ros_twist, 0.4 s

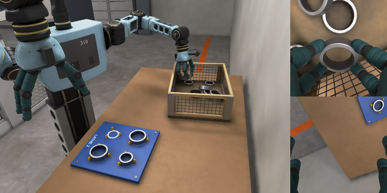R 491 -254 396, 0 0 -100, 0 100 0, 112, tips 19 -66 131, 19 66 131, -19 66 131, -19 -66 131. L 319 489 115, 25 -6 -97, 18 -98 11, 32, tips 20 23 130, 19 -25 130, -19 -24 130, -19 24 130. Base. Camera 926 -385 633, -63 58 -52, 70 71 -6

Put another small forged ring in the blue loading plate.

right_twist: {linear: {x: 0.001, y: 0.000, z: -0.001}, angular: {x: 0.00, y: 0.00, z: 0.00}}
right_gripper: {position: 0.112}
right_thumb: {thumb_x: 0.000, thumb_y: 0.000, thumb_z: 0.000}
right_index: {index_x: 0.000, index_y: 0.000, index_z: 0.000}
right_middle: {middle_x: 0.000, middle_y: 0.000, middle_z: 0.000}
right_ring: {ring_x: 0.000, ring_y: 0.000, ring_z: 0.000}
left_twist: {linear: {x: 0.006, y: -0.037, z: 0.127}, angular: {x: 0.07, y: 0.33, z: 0.00}}
left_gripper: {position: 0.016}
left_thumb: {thumb_x: 0.001, thumb_y: -0.005, thumb_z: -0.003}
left_index: {index_x: 0.000, index_y: 0.007, index_z: -0.009}
left_middle: {middle_x: 0.000, middle_y: 0.008, middle_z: -0.009}
left_ring: {ring_x: 0.000, ring_y: -0.005, ring_z: -0.005}
cmd_vel: {linear: {x: 0.000, y: 0.000}, angular: {z: 0.000}}
